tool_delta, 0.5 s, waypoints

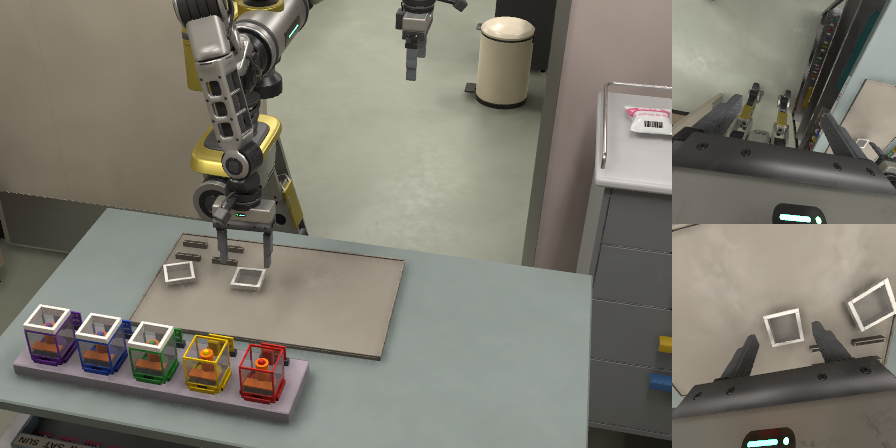R -177 1052 1445, -2 99 -10, -99 0 17, 75. L 168 817 1828, 0 100 0, -24 0 -97, 110. Base. Camera 1123, 0 56 83, 100 0 0

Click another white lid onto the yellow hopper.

R491499541500500500500 L500500500
